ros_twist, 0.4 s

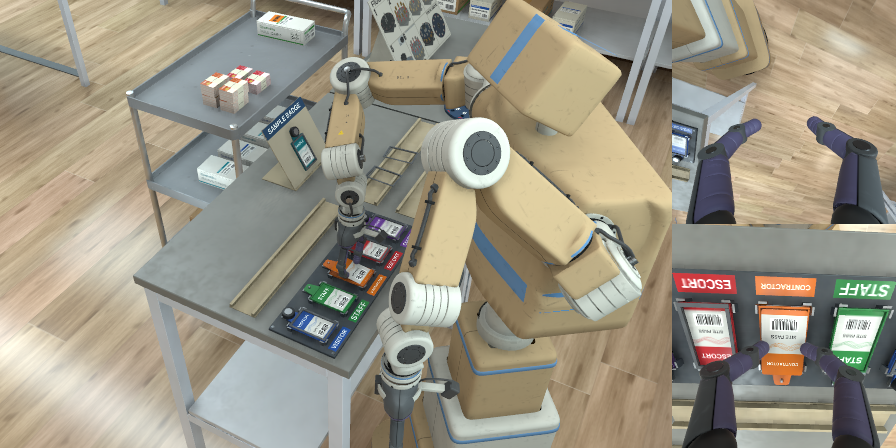R 310 -228 41, -1 1 -100, 59 80 0, 36, tips 0 -25 146, 0 27 146. L 324 333 226, 0 0 -100, 22 98 0, 53, tips 0 35 146, 0 -35 147. Base. Camera 492 925 1204, -9 -74 -66, -99 13 0

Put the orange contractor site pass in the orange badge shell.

right_twist: {linear: {x: -0.006, y: 0.004, z: -0.005}, angular: {x: 0.00, y: 0.00, z: 0.00}}
right_gripper: {position: 0.021}
right_thumb: {thumb_x: 0.000, thumb_y: 0.000, thumb_z: 0.000}
right_index: {index_x: 0.000, index_y: 0.000, index_z: 0.000}
left_twist: {linear: {x: 0.000, y: 0.000, z: 0.000}, angular: {x: 0.00, y: 0.00, z: 0.00}}
left_gripper: {position: 0.053}
left_thumb: {thumb_x: 0.000, thumb_y: 0.000, thumb_z: 0.000}
left_index: {index_x: 0.000, index_y: 0.000, index_z: 0.000}
cmd_vel: {linear: {x: 0.000, y: 0.000}, angular: {z: 0.000}}
